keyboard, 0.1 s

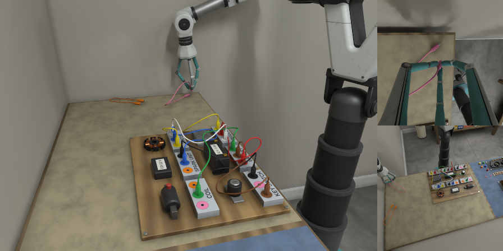R 12 423 1260, 12 99 10, 95 -8 -30, 7, tips 0 -11 198, 8 4 199, -8 4 198. Base. Camera 474, 0 44 90, 100 0 0

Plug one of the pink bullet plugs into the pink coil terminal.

> a1 r5 s1 x7
